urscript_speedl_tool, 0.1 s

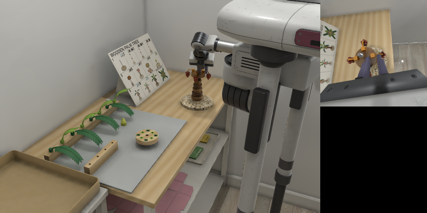R 203 585 1496, 16 81 56, 96 -1 -27, 20. Base. Camera 774, 0 46 89, 100 1 0

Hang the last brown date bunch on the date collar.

speedl(in_tool([0.000, 0.000, 0.000, 0.00, 0.00, 0.00]), a=5)
rq_move(195)
set_base([0.000, 0.000, 0.00])
